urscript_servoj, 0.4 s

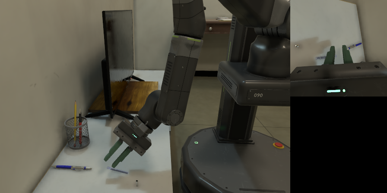R joints 55 78 89 14 -33 112, 324 -530 60, 30 -64 -70, -14 -76 64, 20. Torso joints 266. Camera 823 -389 481, -92 -7 -39, -7 100 -1
servoj([0.9520, 1.3632, 1.5525, 0.2419, -0.5722, 1.9608])
rq_move(210)
set_torso([0.266])

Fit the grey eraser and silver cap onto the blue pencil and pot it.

servoj([1.0001, 1.3277, 1.6449, -0.1822, -0.5228, 1.5045])
